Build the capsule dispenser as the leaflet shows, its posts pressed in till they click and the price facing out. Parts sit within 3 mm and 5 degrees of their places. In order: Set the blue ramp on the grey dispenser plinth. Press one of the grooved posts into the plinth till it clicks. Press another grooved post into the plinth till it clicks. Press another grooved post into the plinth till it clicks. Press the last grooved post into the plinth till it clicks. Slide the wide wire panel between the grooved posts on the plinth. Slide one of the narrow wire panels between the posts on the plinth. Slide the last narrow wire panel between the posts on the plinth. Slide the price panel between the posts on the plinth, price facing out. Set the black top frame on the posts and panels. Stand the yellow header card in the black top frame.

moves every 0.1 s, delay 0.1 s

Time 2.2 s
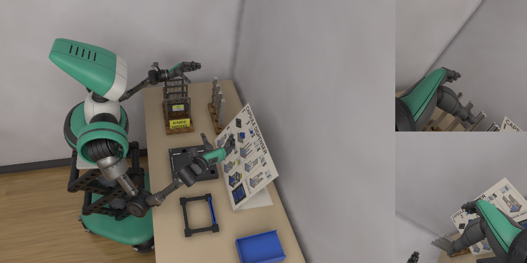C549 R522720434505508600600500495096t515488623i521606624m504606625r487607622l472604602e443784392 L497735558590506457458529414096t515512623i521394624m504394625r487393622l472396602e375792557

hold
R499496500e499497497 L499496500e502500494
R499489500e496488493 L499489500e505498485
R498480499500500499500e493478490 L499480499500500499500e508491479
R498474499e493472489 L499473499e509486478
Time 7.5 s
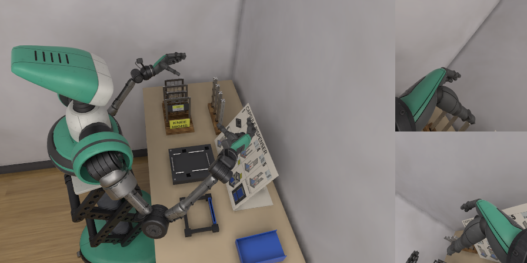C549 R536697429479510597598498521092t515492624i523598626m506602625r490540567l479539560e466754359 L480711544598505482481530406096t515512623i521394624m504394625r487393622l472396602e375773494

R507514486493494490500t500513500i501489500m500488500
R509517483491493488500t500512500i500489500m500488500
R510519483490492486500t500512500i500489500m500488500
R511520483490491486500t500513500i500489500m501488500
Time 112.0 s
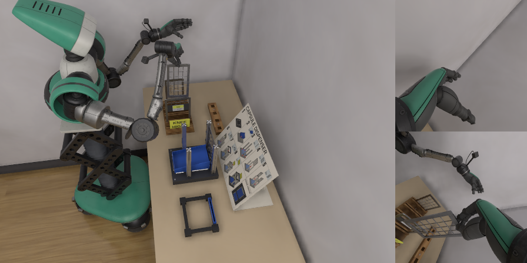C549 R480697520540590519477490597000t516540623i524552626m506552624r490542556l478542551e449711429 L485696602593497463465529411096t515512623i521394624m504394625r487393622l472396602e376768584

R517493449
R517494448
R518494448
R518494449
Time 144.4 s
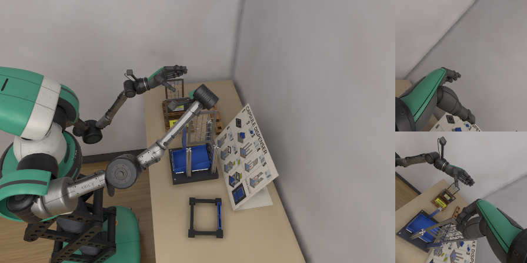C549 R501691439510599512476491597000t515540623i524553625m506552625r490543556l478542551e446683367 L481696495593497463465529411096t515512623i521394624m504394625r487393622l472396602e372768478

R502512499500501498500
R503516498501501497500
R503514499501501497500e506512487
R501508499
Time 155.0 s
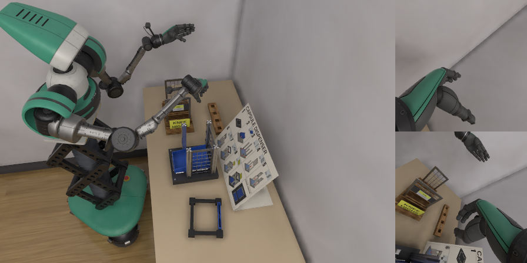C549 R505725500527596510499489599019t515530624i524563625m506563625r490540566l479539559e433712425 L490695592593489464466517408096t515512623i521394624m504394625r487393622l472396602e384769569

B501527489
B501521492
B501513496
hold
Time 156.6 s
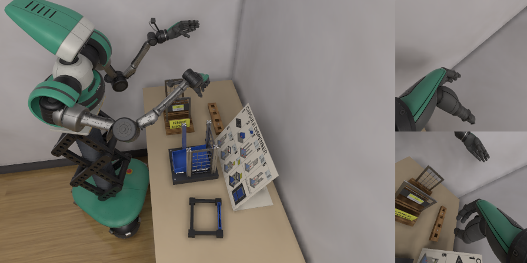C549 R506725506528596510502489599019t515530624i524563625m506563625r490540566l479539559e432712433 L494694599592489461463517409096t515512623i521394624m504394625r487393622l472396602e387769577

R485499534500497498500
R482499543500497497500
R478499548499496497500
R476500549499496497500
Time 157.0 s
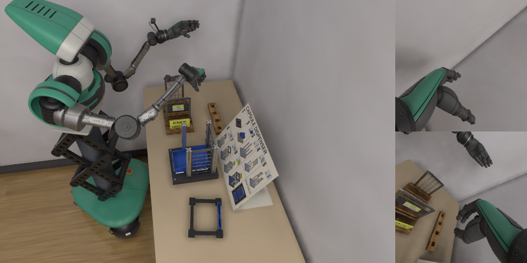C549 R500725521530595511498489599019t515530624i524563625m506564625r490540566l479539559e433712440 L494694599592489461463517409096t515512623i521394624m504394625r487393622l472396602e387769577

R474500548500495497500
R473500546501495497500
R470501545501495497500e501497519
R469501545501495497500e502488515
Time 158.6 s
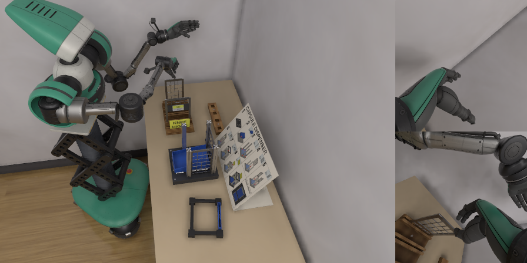C549 R469747568536592517479490597019t515530624i524563625m506564625r490540566l479539559e434705457 L494694599592489461463517409096t515512623i521394624m504394625r487393622l472396602e387769578

R500509499
R501518499t500502500i500499500m500498500
R501521499t500504500i500497500m500496500
R501518500500500499500
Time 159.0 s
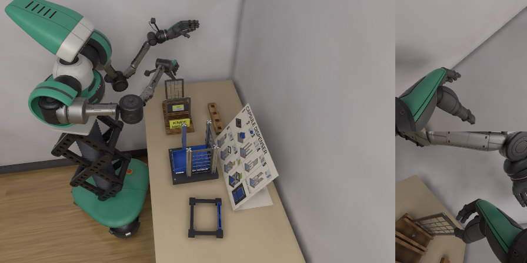C549 R470753568536592517479490597015t515531624i524562625m506562625r490540566l479539559e434708457 L494694599592489461463517409096t515512623i521394624m504394625r487393622l472396602e387769578

R500511500t500504500i500497500m500496500
Rt500504500i500497500m500496500
R500500500i500497500m500496500
R500500500t499504500i500496500m500496500
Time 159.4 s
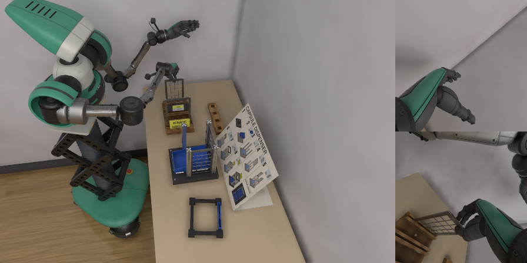C549 R470756568537591517479490597006t516536624i524558625m506557625r490540566l479539559e434709457 L494694599592489461463517409096t515512623i521394624m504394625r487393622l472396602e387769578

Rt499504500m500496500
Rt500504500i500496500m500496500
Rt500499500i500496500m500501500
hold
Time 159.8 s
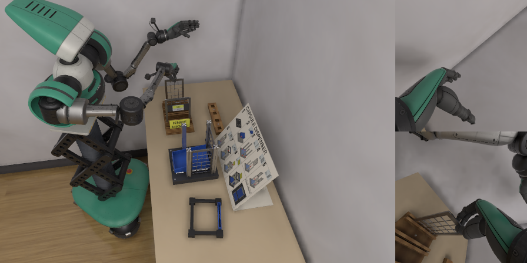C549 R470756568537591517479490597002t515538625i524554625m506554626r490540566l479539559e434709457 L494694599592489461463517409096t515512623i521394624m504394625r487393622l472396602e387769578

Rt501512496i499496498m500494497r500500499
Rt504535483i496487493m499483491r500500497l500500498
R500499500t508549466i494478487m498476484
R499490500t510551461i494474485m498474482r500500497l501500497
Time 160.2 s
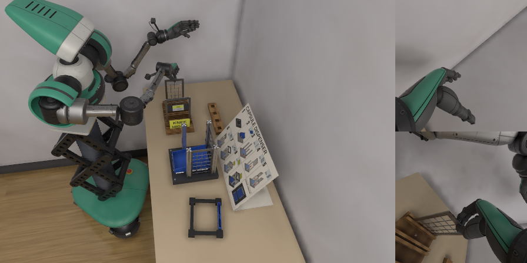C549 R470756568537591517479490597000t514541623i523553625m505553625r490540564l478539558e434709457 L494695599592489461463517409096t515512623i521394624m504394625r487393622l472396602e387769578

R499479500t510549462r500500497
R500469500m498473482r500500497l501501498e501483498
R499463500r500500497l501501498e501480499
R499453500t509548463r500500497l500500498e501475501
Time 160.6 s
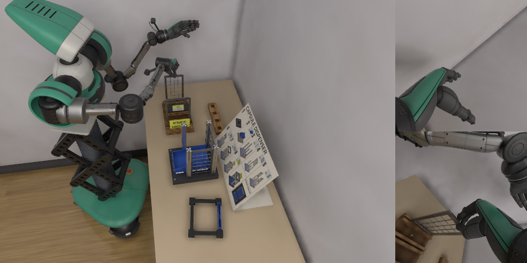C549 R470745568537591517479490597000t515542623i524554625m506553625r490540560l479540555e434703456 L494694599592489461463517409096t515512623i521394624m504394625r487393622l472396602e387769577

R499447499i494473484m497473481l500500498e500466501
R501444496r500501498l500500498e498458499
R503444491e496460495
R506449480e498476488
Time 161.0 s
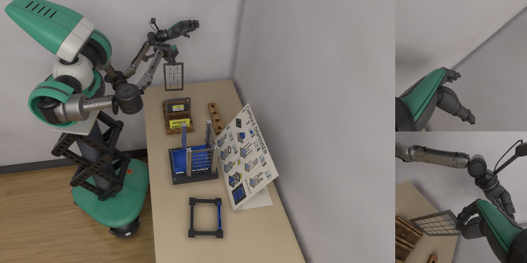C549 R470723566537591517479490597000t515542623i523554625m507553625r490541558l479540553e434688456 L494694599592489461463517409096t515512623i521394624m504394625r487393622l472396602e387768577

R510455469m497473481r499501499l500501499e499486479
R515466458e501494472
R517470453500499500500e498495468
R518479450r500501499l500501499e498499467
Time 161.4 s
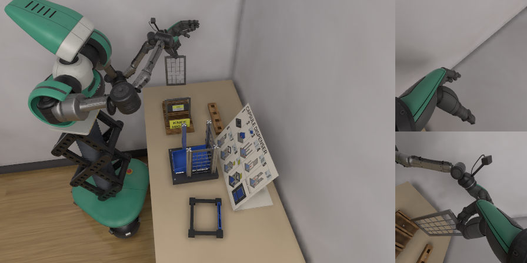C549 R476707551537591518479490597000t515542623i523554625m506553625r490541557l478541552e433685445 L494695599592489461463517409096t515512623i521394624m504394625r487393622l472396602e387769577

R518482449e496500467
R518486448e496502468
R518488447e495501469
R518489447
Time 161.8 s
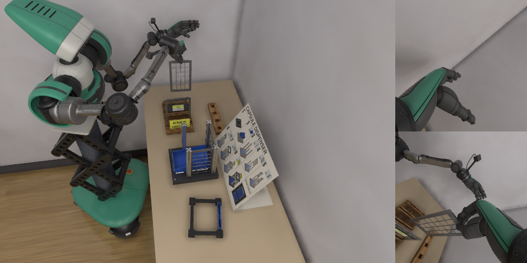C549 R483701529537591518478490597000t515542623i523554625m506553625r490542556l478542551e432685431 L494695599591489461463517409096t515512623i521394624m504394625r487393622l472396602e387769578

R518488447
R518488447
R518488447t508548464m497473480r500501499
R518488448e492497481
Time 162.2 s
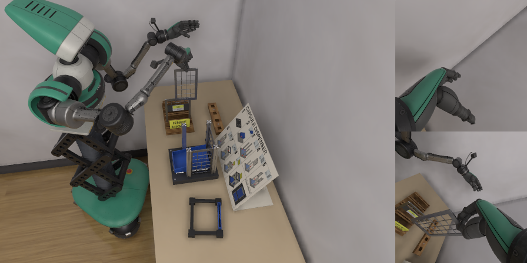C549 R490696507537591518478490597000t515542623i523554625m506553625r490542556l478542551e429687421 L494694599592489461463517409096t515512623i521394624m504394625r487393622l472396602e387769578

R519488448
R519488447
R518489449
R515496456
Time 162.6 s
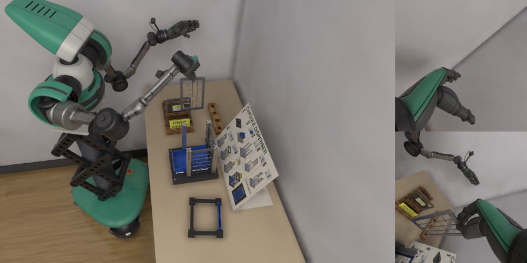C549 R498691486537591518478489597000t515542623i523554625m506553625r490543556l478542551e426686416 L494694599592489461463517409096t515512623i521394624m504394625r487393622l472396602e387769577

R512503466
R507513480
R503517491
R500513498
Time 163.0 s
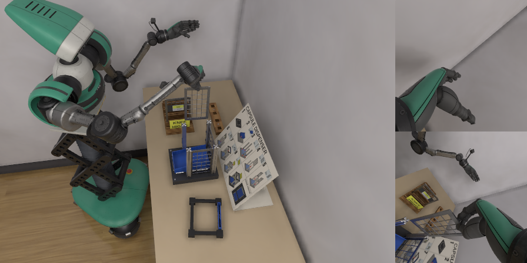C549 R501696476537591518478490597000t515542623i523554625m506553625r490543556l478542551e425689413 L494694599592489461463517409096t515512623i521394624m504394625r487393622l472396602e387769577

hold
hold
hold
hold
R500501500500499500500
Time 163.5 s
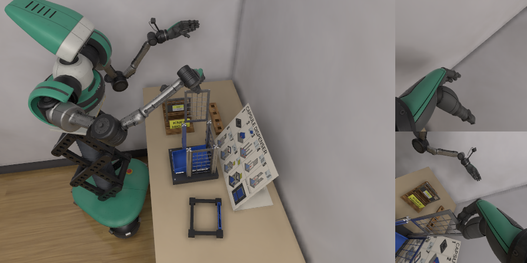C549 R501697476537591518478490597000t515542623i523554625m506553625r490543556l478542551e425689412 L494694599592489461463517409096t515512623i521394624m504394625r487393622l472396602e387769577

R501502500500497500500t507548465e499499501
R501503500501496500500e501498502
R500502500501496500500
hold
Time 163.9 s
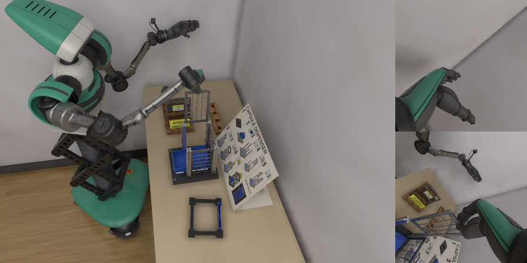C549 R502698476536591520475489596000t515542623i523554625m506553625r490543556l478542551e425689413 L494695599592490461463517409096t515512623i521394624m504394625r487393622l472396602e387769577

hold
R500499500
hold
hold
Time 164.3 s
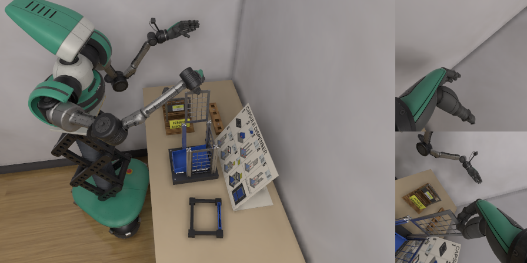C549 R502698476536591520473489596000t515542623i523554625m506553625r490543556l478542551e425689413 L494694599592489461463517409096t515512623i521394624m504394625r487393622l472396602e387769578

hold
Rt508547465i494474484m497472479
hold
R500499501
Ri494475485
R499500501
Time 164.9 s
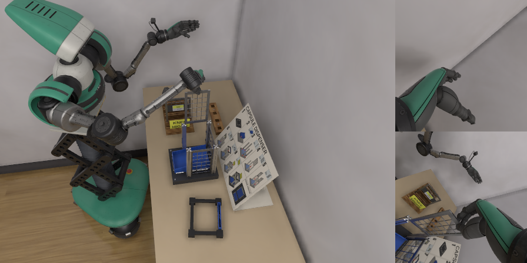C549 R502698476536591520473489596000t515541623i524553625m506553625r490543556l478542551e425689413 L494694599592489461463517409096t515512623i521394624m504394625r487393622l472396602e387769578

R499501500500501500500
R500503500
R500505500
R500506500
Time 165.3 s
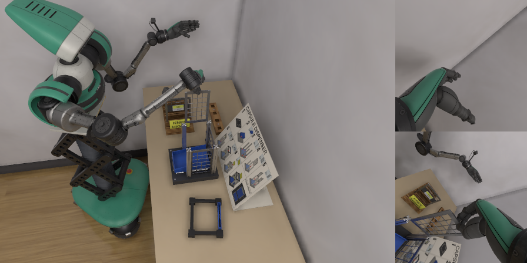C549 R502699476536591520474489596000t515541623i523554625m506553625r490543556l478542551e425690413 L494694599592489461463517409096t515512623i521394624m504394625r487393622l472396602e387769578

R499505500
R499505500
R500503500t507547466i494474485
hold
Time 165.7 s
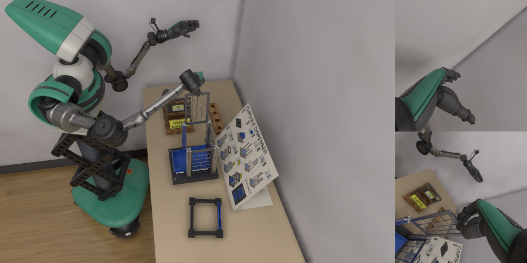C549 R502701476536591520474489596000t515541623i523554625m506553625r490543556l478542551e425691412 L494694599592489461463517409096t515512623i521394624m504394625r487393622l472396602e387769578

R500500500
hold
hold
R499504499
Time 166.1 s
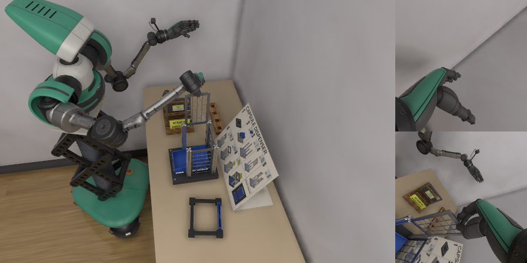C549 R502702476536591520474489596000t515541623i524553625m506553625r490543556l478542551e425691412 L494694599592489461463517409096t515512623i521394624m504394625r487393622l472396602e387769578

R499510499
R499514499
R499516499501500500500
R499521499
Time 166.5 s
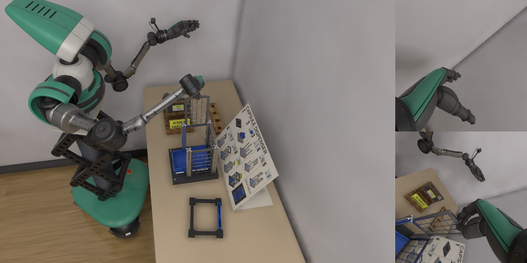C549 R501707476536591521474489596000t515541623i524553625m506553625r490543556l478542551e424694410 L494694599592489461463517409096t515512623i521394624m504394625r487393622l472396602e387769578

R500528499
R500533500
R500536500e495514493
R500537500
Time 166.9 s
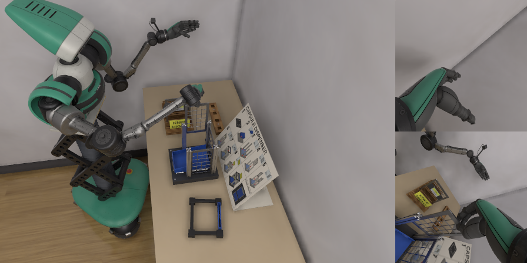C549 R502720476536591521474488596000t515541623i524553625m506553625r490543556l478542551e423701408 L494694599592489461463517409096t515512623i521394624m504394625r487393622l472396602e387769578

R500537500
R499538500t507547467m497471478
R500537500
R500536500
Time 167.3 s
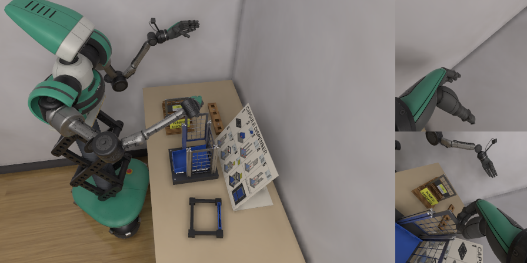C549 R501736476536591521474488596000t515541623i524553625m506553625r490543556l478542551e421708406 L494695599592490461463517409096t515512623i521394624m504394625r487393622l472396602e387768577

R500534500e497512498
R500528500
R500521500
R500513500
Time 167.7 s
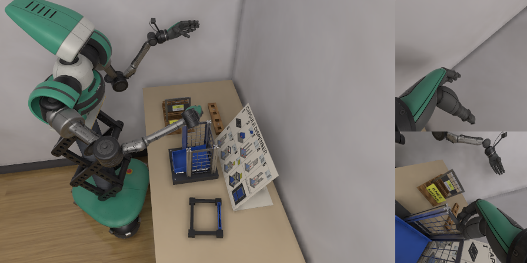C549 R502748476536591521474488596000t515541623i524553625m506553625r490543556l478542551e420713406 L494694599592489461463517409096t515512623i521394624m504394625r487393622l472396602e387769578

R500509500
hold
R500501500
hold
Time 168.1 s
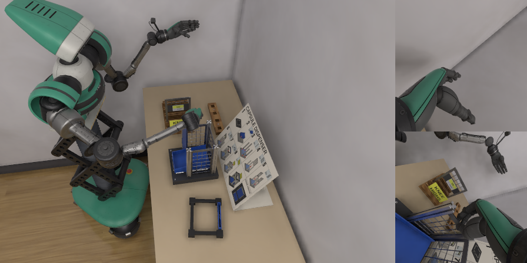C549 R501750476536591521474488596000t515541623i524553625m506553625r490543556l478542551e420714406 L494694599592489461463517409096t515512623i521394624m504394625r487393622l472396602e387769578

hold
R500501500t502527487i497486494m499484490
Rt501500500i500499500m500499500
Rt500499500i500501500m500501500
Rt500499500i499502500m501502500
R500501500t500499499i499502499m500502499
Rt500499500i500502500m500502500
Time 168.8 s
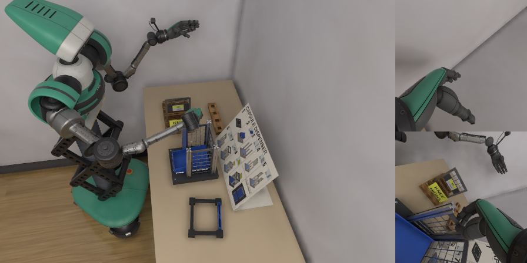C549 R501751476536591521474488596002t515538624i524556625m506555625r490543556l478542551e420714406 L494694599592489461463517409096t515512623i521394624m504394625r487393622l472396602e387769578

R500497500t500493500i500508500m500508500r500499504l500499503
R500494500r500499503
R500489501i500504500r500498506l501498506
R499485501r500499504l500499503
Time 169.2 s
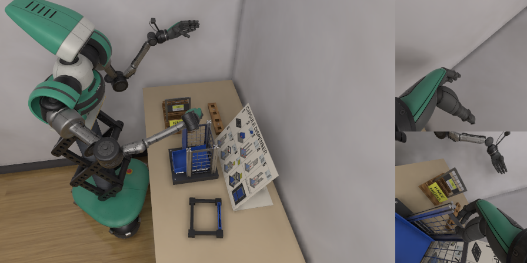C549 R502749476536591521474488596016t515532624i524563625m506562625r490542559l478541554e420713406 L494694599592489461463517409096t515512623i521394624m504394625r487393622l472396602e387769577

R499481500l500500503
R500480499r500500502l500500502
R500482500i500501500r500500502
R500486500r500500502
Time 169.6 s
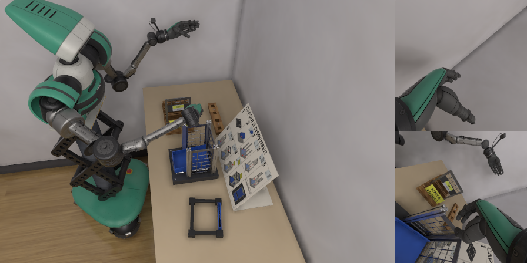C549 R502742476536591521474488596017t515531624i524563625m506563625r490541563l478540558e421710406 L494694599592489461463517409096t515512623i521394624m504394625r487393622l472396602e387769578

R500492500r500500502l501500501
R500497500
Rr500500502
Rl500499501
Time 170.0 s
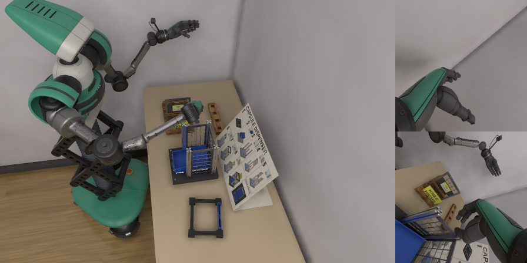C549 R501739476536591521474488596017t515531624i524564625m506563625r490541566l479540559e421710406 L494694599592489461463517409096t515512623i521394624m504394625r487393622l472396602e387769578

R499500501
R495499510500501500500
R490499521e499497499
R483498534499501500500e502496502
R478497544e504496505
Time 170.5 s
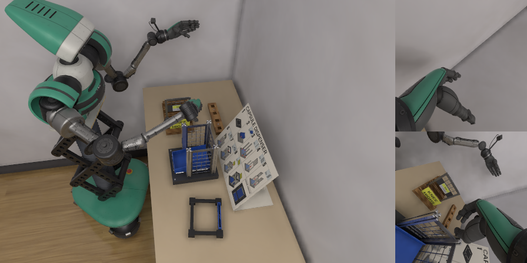C549 R499739481536591520475488596017t515531624i524564625m506563625r490541566l478539560e421709406 L494694599592489461463517409096t515512623i521394624m504394625r487393622l472396602e387769577

R475498550500501500500e506497508
R475498551500501500500
R475498551500501500500
R475498551499501500500
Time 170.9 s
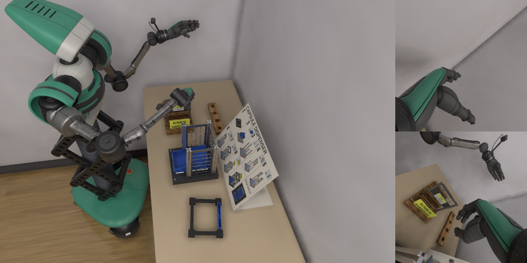C549 R489738502536591519476489597017t515531624i524564625m506563625r490541566l478539560e424707411 L494694599592489461463517409096t515512623i521394624m504394625r487393622l472396602e387769577

R475498550500502500500e512492520
R476499548500502500500e511491521
R481508538e509497519
R487517527e506503515
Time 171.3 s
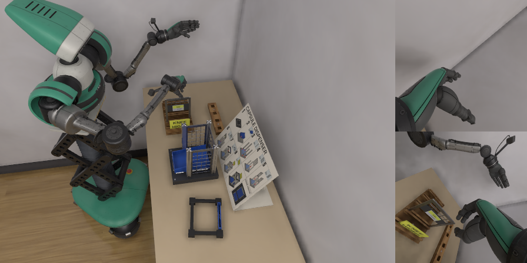C549 R479738522536592517479490597017t515531624i524564625m506563625r490541566l478539560e429704419 L494694599592489461463517409096t515512623i521394624m504394625r487393622l472396602e387768577

R494523513
R498521504
R500514500
hold
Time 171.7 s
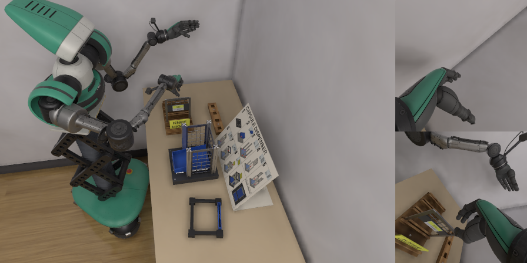C549 R477747527536592517479490597017t515531624i524564625m506563625r490541566l478539560e429708421 L494694599592489461463517409096t515512623i521394624m504394625r487393622l472396602e387768577

hold
hold
R500509501499500500500
R500519503498500500500t500501500i500499500m500498500
R500522503t500503500i500496500m500496500
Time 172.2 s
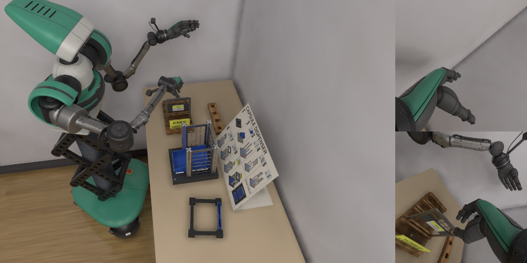C549 R477750527536592516479491597017t515531624i524564625m506563625r490541566l478539560e430709422 L494694599592489461463517409096t515512623i521394624m504394625r487393622l472396602e387768577

R500518502m500496500
R500511501t500503500i500496500m500496500
Rt500503500i500496500m500496500
Ri500496500m500496500
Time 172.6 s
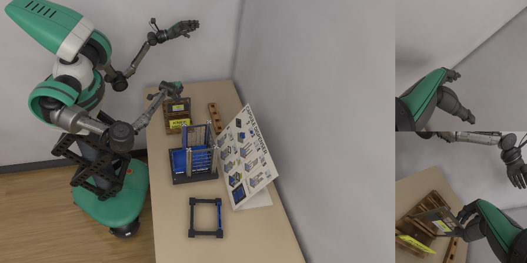C549 R477756528536592516479492597009t515534624i524559625m506558625r490541566l478539560e429712423 L494694599592489461463517409096t515512623i521394624m504394625r487393622l472396602e387768577

Rt500503500i500496500m500495500
Ri500496500m500495500
R500500500t500503500i500496500m500495500
Rt500498500i500496500m500501500
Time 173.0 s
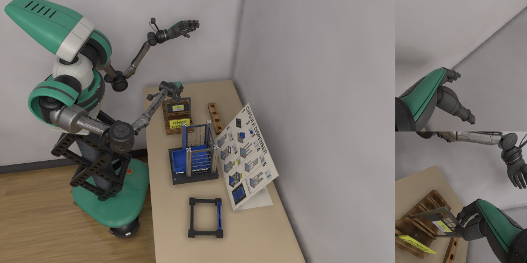C549 R477756528536592516479492597002t515536624i524554625m506553626r490541566l478539560e429712423 L494694599592489461463517409096t515512623i521394624m504394625r487393622l472396602e387768577

Rt502520492i497491496m499491494r500500498l500500499
Rt506540477i495483490m498481487r500500497l501500497
Rt509551463i493476485m498475482
Rt506539476i496481490m498480488
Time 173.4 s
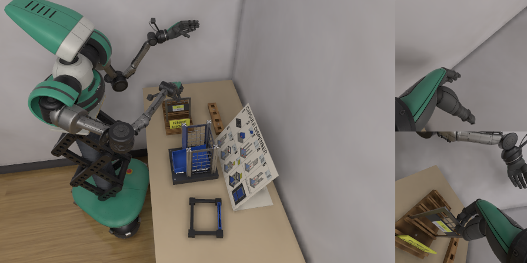C549 R477756528536592516479492597000t515540623i523552624m506552624r490541564l479539558e429712423 L494694599592489461463517409096t515512623i521394624m504394625r487393622l472396602e387768577

Rt501514495i498493498m499493497r500500501l500500501
Rt500498500i500500501m499500500
Rt500497501i501501500m499501500
Rt500497500i501502499m500502499r500500501l500500501
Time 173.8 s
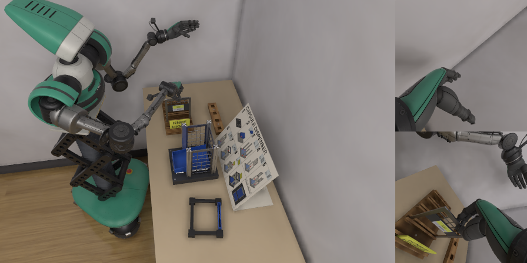C549 R477756528536592516479492597002t515537624i523553626m505554625r490541565l479539558e429712423 L494694599592489461463517409096t515512623i521394624m504394625r487393622l472396602e387768577

Rt500498500i500502499m500502499
Rt500495500i500506500m500506500
Ri500507501m501507501
Rl500500501
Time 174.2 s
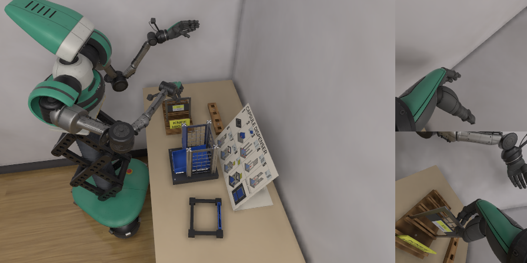C549 R477756528536592516479492597012t515532624i523559625m506559625r490540565l479539559e429712423 L494694599592489461463517409096t515512623i521394624m504394625r487393622l472396602e387768577

Rr500500501
Ri500501500m500501500
R500501499500500502500t500500501i500501500
R500501498499500503500t500502501i500497500m500497500
Rt500504500i500495500m500495500
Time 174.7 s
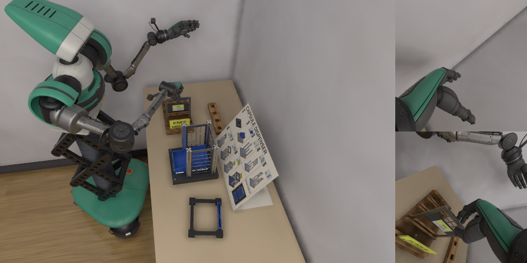C549 R477756528535592516479492597016t515531624i524562625m506562625r490540566l478539560e430712423 L494694599592489461463517409096t515512623i521394624m504394625r487393622l472396602e387768577

R500500500500500501500t500506500i500495500
Rt500505500i500494500m500495500
R500500500t500504500i500495500m500495500
Rt500505500i500494500m500495500
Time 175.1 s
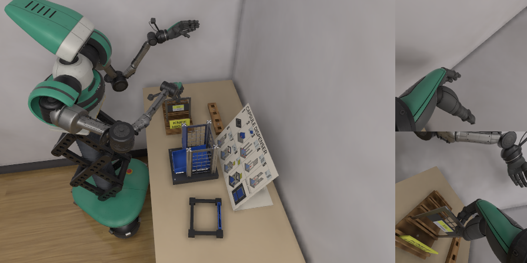C549 R477757528534593515479491597004t515537625i524555626m506556625r490540566l478539560e430712424 L494694599592489461463517409096t515512623i521394624m504394625r487393622l472396602e387768577

Rt500502499i500498499m500500499
Rt502523490i497489494m499491494r500500498l501501499
Rt506542475i494480489m498481488r500500497l501500497
Rt509550461i493472483m498475483l501500497
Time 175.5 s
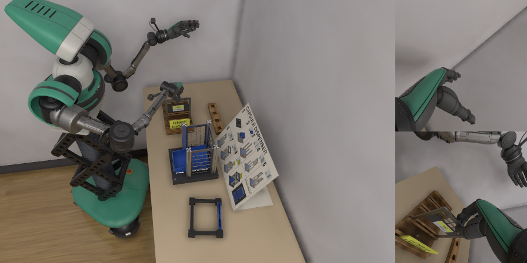C549 R477757528534593515479492597000t515540624i524553625m506554624r490541565l479539559e430712424 L494694599592489461463517409096t515512623i521394624m504394625r487393622l472396602e387768577

Rt509549463r500500497l501500497
Rm498475483r500500497l501500497
hold
Ri493471483r500500497l500500498
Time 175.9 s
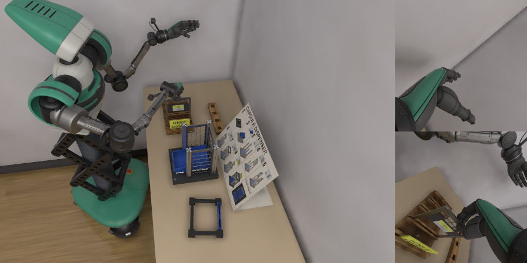C549 R477757528534593515479491597000t515541623i523553625m506553624r491540561l480539555e430712424 L494694599592489461463517409096t515512623i521394624m504394625r487393622l472396602e387768577

hold
Rr499500497l500500498
hold
R500498500
R500490500r500501499l500501499
R500480500
